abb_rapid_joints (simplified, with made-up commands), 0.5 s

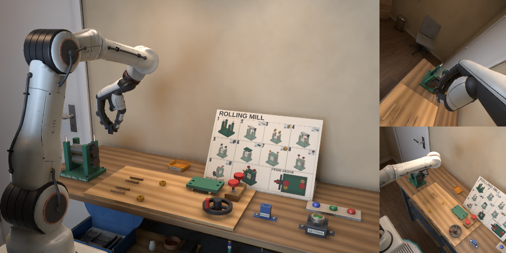R joints -2 11 92 17 88 -128, 578 170 245, 11 7 -99, -1 100 7, 13, tips 22 51 175, 33 85 177, 9 86 176, -15 61 79, -31 59 72. Torso joints 501. Base. Camera -454 -642 609, 87 41 -28, 43 -90 0
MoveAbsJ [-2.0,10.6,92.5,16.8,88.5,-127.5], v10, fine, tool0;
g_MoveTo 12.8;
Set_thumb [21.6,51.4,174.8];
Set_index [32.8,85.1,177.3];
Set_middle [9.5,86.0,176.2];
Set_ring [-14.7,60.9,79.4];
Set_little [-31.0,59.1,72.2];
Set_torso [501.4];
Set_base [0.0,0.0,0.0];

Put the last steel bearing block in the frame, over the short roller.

MoveAbsJ [-4.9,10.9,93.7,18.3,86.5,-124.2], v80, fine, tool0;
g_MoveTo 0.0;
Set_thumb [24.8,80.5,163.5];
Set_index [31.2,68.3,171.4];
Set_middle [7.8,72.5,170.1];
Set_ring [-14.7,60.8,79.3];
Set_little [-30.3,59.0,72.2];
Set_base [-0.1,-0.1,0.0];
